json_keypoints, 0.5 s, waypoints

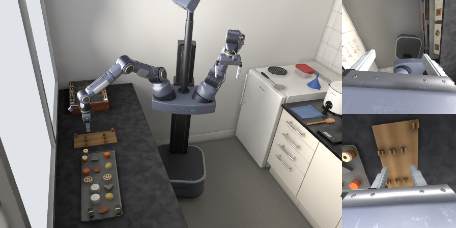R 436 -612 108, 0 1 -100, -96 -28 0, 52. L 428 208 517, 0 0 -100, 0 -100 0, 110. Base. Camera 1940 -110 1248, -83 1 -56, -2 100 5
{"right": {"points": [436.2, -612.5, 228.3, 470.5, -601.9, 108.3, 401.3, -621.9, 108.4]}, "left": {"points": [428.6, 208.2, 636.6, 428.4, 143.3, 516.5, 428.4, 273.3, 516.7]}, "base": [0.0, 0.0, 0.000]}

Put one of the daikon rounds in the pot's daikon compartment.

{"right": {"points": [525.8, -588.5, 213.1, 560.5, -578.7, 93.1, 491.2, -598.6, 93.0]}, "left": {"points": [428.5, 208.5, 636.6, 428.4, 143.4, 516.6, 428.4, 273.4, 516.6]}}
